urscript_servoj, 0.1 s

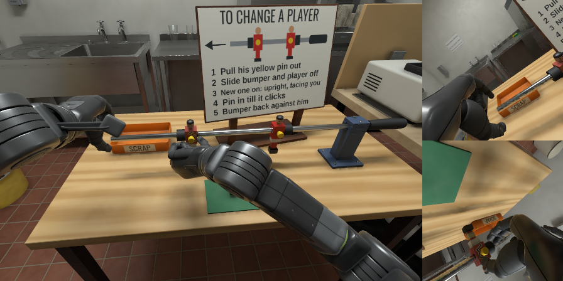R joints 65 12 -51 113 -153 73 96, 565 62 128, 99 12 -9, -15 81 -57, 31, tips 15 24 124, 24 70 125, 7 70 125, -10 40 66, -22 40 60. L joints 81 54 -46 129 37 -94 60, 532 240 186, 46 5 -89, -88 -10 -47, 33, tips 15 -13 125, 15 -80 126, 6 -44 74, -10 -40 66, -22 -39 60. Torso joints 188. Camera 165 4 436, 81 2 -59, 3 -100 0
servoj([1.1327, 0.2086, -0.8855, 1.9779, -2.6777, 1.2828, 1.6823]) # right
rq_move(172) # right
set_thumb([0.015, 0.024, 0.124]) # right
set_index([0.024, 0.070, 0.125]) # right
set_middle([0.007, 0.070, 0.125]) # right
set_ring([-0.010, 0.040, 0.066]) # right
set_little([-0.022, 0.040, 0.060]) # right
servoj([1.4151, 0.9414, -0.8051, 2.2469, 0.6515, -1.6396, 1.0414]) # left
rq_move(167) # left
set_thumb([0.015, -0.013, 0.125]) # left
set_index([0.015, -0.080, 0.126]) # left
set_middle([0.006, -0.044, 0.074]) # left
set_ring([-0.010, -0.040, 0.066]) # left
set_little([-0.022, -0.039, 0.060]) # left
set_torso([0.188])

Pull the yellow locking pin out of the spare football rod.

servoj([1.1829, 0.2192, -0.9225, 1.9004, -2.6435, 1.2119, 1.6907]) # right
rq_move(193) # right
set_thumb([0.015, 0.028, 0.124]) # right
set_index([0.024, 0.065, 0.125]) # right
set_middle([0.007, 0.065, 0.125]) # right
set_ring([-0.011, 0.040, 0.066]) # right
set_little([-0.021, 0.040, 0.060]) # right
servoj([1.4136, 0.9417, -0.8055, 2.2476, 0.6507, -1.6390, 1.0421]) # left
set_thumb([0.015, -0.014, 0.125]) # left
set_middle([0.006, -0.043, 0.075]) # left
